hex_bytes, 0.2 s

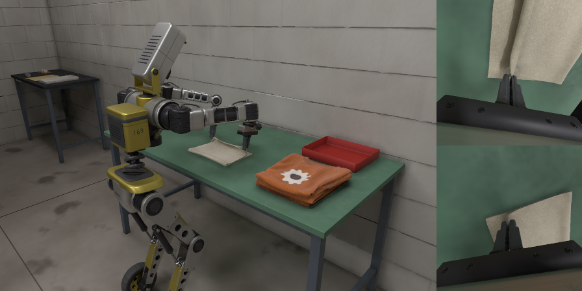R 127 657 1635, -15 98 -14, -72 -20 -66, 4. L -51 657 1829, -14 98 -14, -72 -20 -66, 2. Base. Camera 1506, -1 36 93, 100 2 0

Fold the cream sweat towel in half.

8007C881C7F380C801FFF7EF7D581F7E07F87FDFFF800800800
